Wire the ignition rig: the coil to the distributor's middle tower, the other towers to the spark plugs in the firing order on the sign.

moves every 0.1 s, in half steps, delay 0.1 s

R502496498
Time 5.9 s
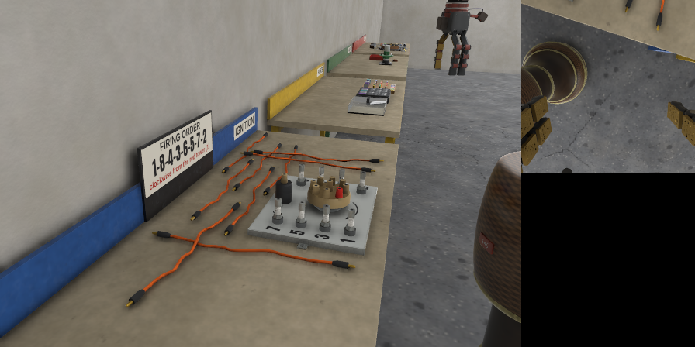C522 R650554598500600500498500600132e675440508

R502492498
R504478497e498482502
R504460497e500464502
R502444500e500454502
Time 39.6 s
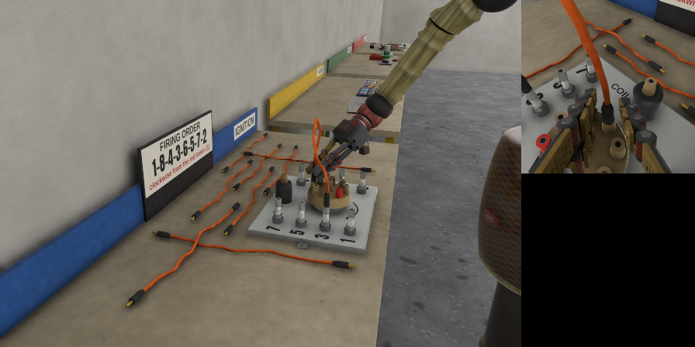C522 R544615540430557457448501585027e639495523

R541478522
R565468540500502500500
R578466556501504496500
R574476575509514482500
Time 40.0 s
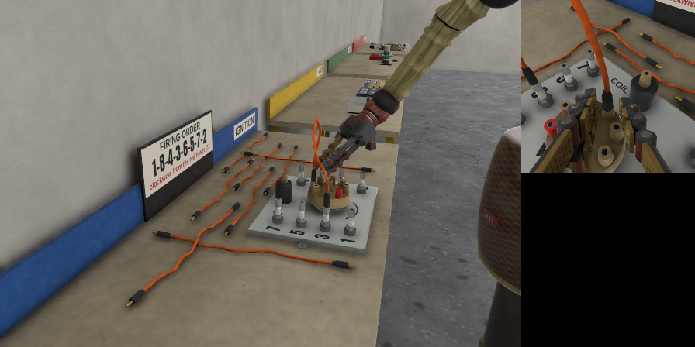C522 R551611544430557457448501586027e644491524

R559490592514524469500
R542506598518532458500
R532516600517536454500
R534524601517540452500
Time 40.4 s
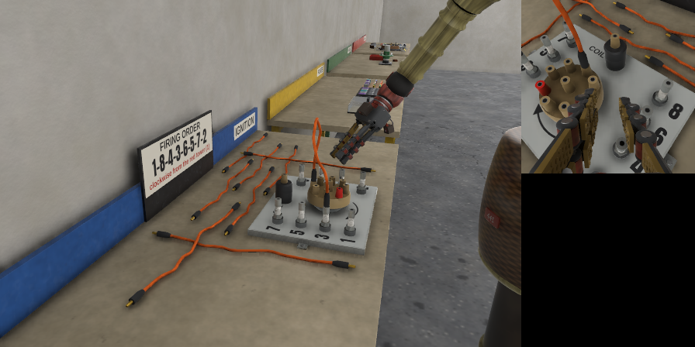C522 R565609562437572472462502593027e650482525

R543528604515542450500
R551528604511542453500
R557528603507542456500
R559524600502542457500
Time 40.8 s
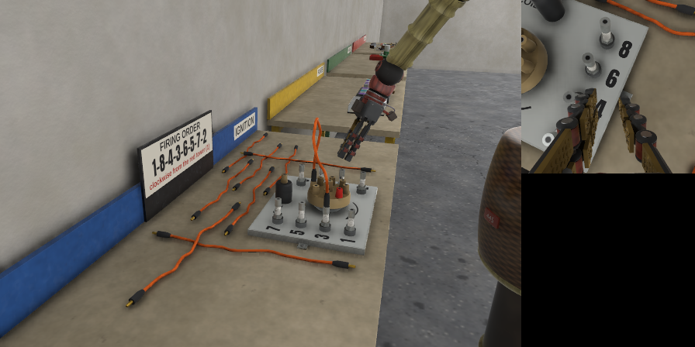C522 R575616586463593496494502600027e642475534

R558514597500540457500
R558506598495540454500
R563498602493540453500
R559508592494536458500
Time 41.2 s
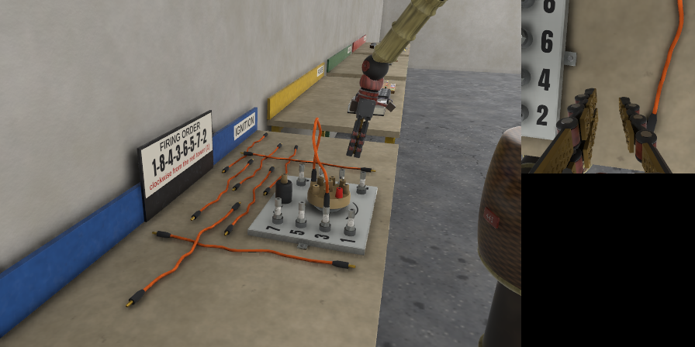C522 R585620604488599499520503598027e637477544

R550528567498528468500
R536542536498516480500
R519538513500506490500
R508526500
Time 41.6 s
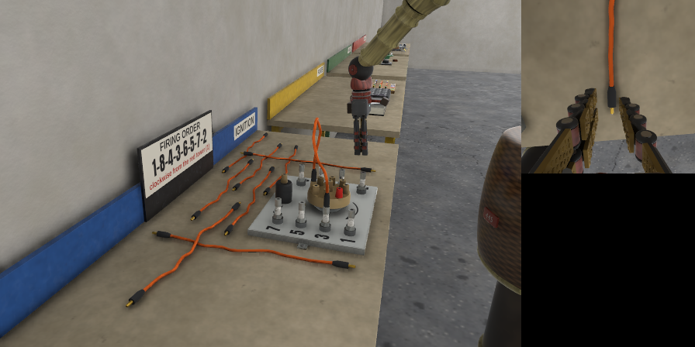C522 R595625619511599494539502592027e632488555

hold
hold
hold
hold
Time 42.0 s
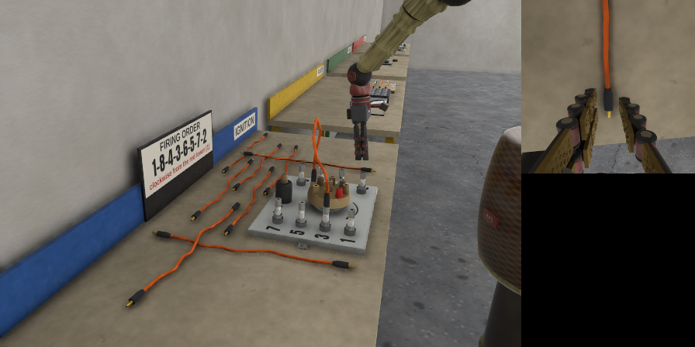C522 R596629619512599494539501592027e631491556

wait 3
R502496498
hold
hold
R504510497
R505526495
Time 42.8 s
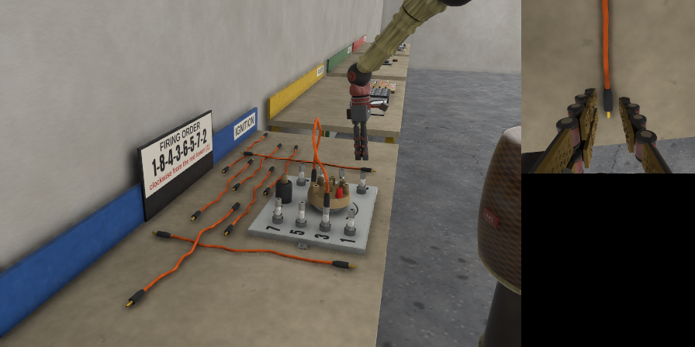C522 R596629619512599494539500592027e631492556

R509542494502502500500
R509542496
R509534494
R505520495
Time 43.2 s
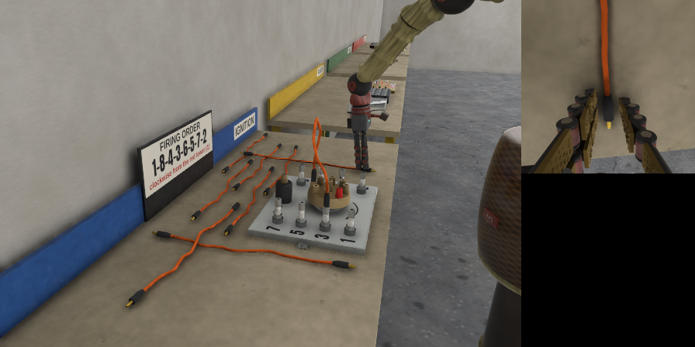C522 R597638618513599495540500592027e631497558

R503508495
hold
hold
R502496500500500500473
hold
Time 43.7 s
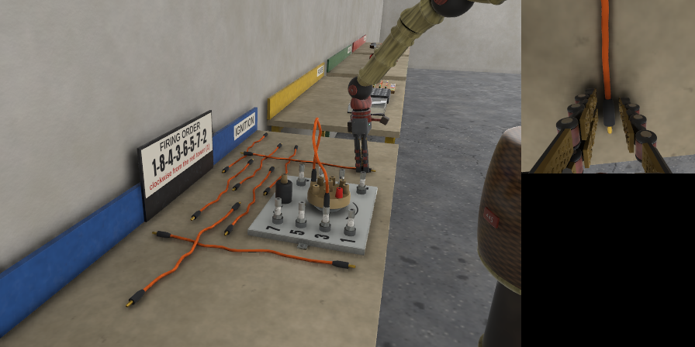C522 R597640618512599495540500592027e630499558

hold
R504496497
hold
hold
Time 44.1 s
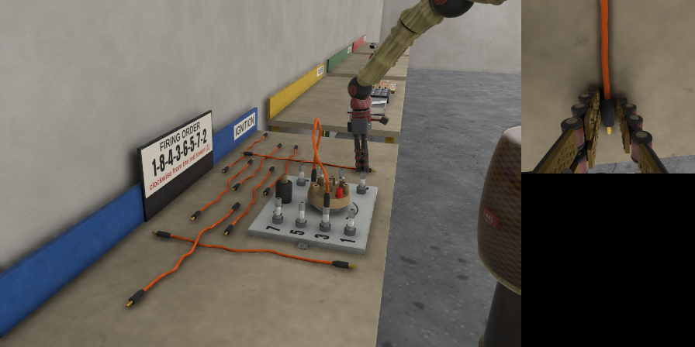C522 R597640618512599495540500592016e630499558

R502496498
hold
hold
hold
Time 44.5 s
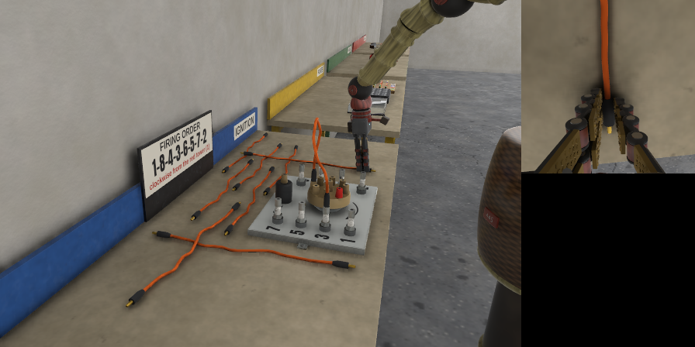C522 R597640618512599495540500592014e630498558

hold
hold
hold
hold
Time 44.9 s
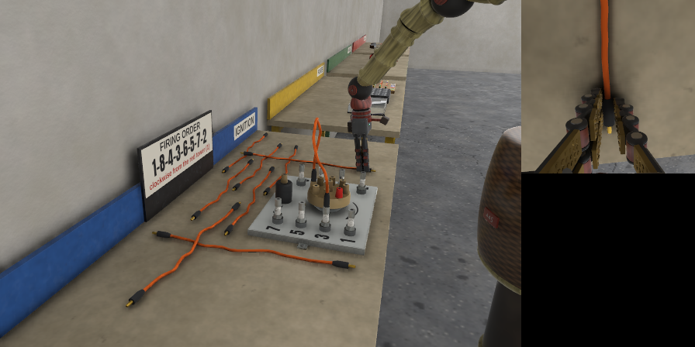C522 R597640618512599495540500592013e630498558

R502474498
R502448498
R500416498499502506500
R501398494498504513500
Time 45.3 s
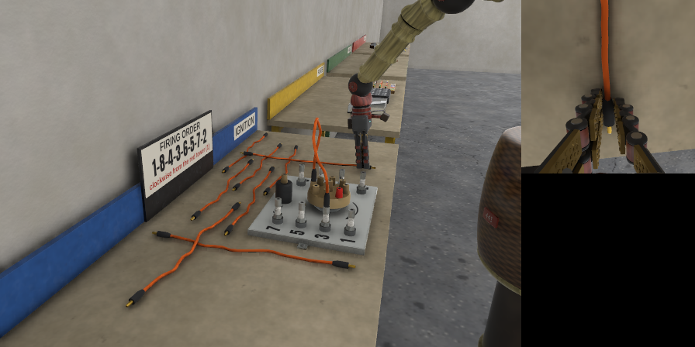C522 R597635618512599495540499592013e631495557

R499380494495510527500
R498372488494514540500
R496368489492518551500
R496368489493520555500
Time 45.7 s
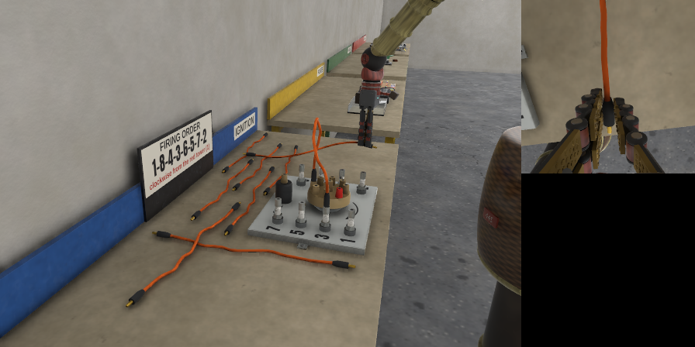C522 R597613617494600494545508589013e641476551

R493370487491520557500
R491370487491520559500
R491372485491520559500
R489376486493520558500
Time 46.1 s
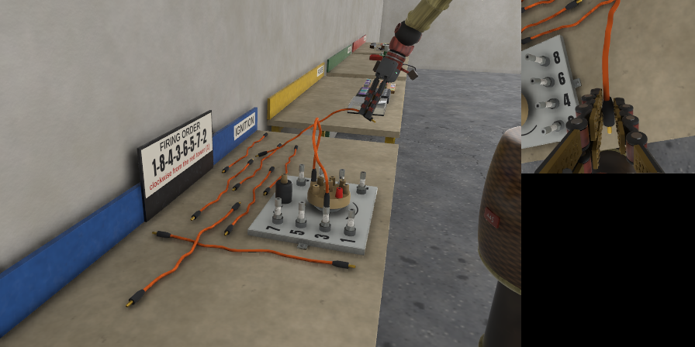C522 R595587614456589493550531581013e657461542

R484386483494518560500
R480398482494518560500
R471422479494518562500
R462448475496514562500
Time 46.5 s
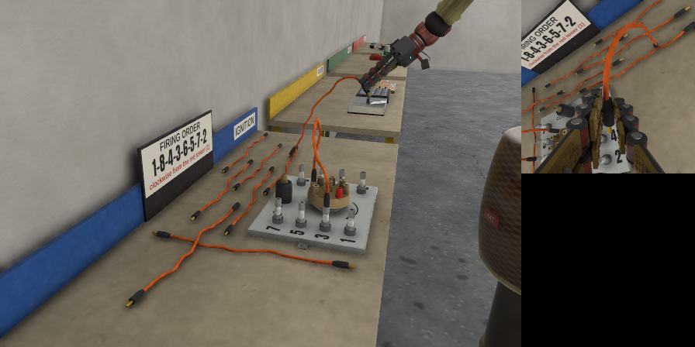C522 R592564611423564499543553573013e668455532

R450490463502506561500
R440526453510496559500
R436560443521484553500
R439576439530474547500
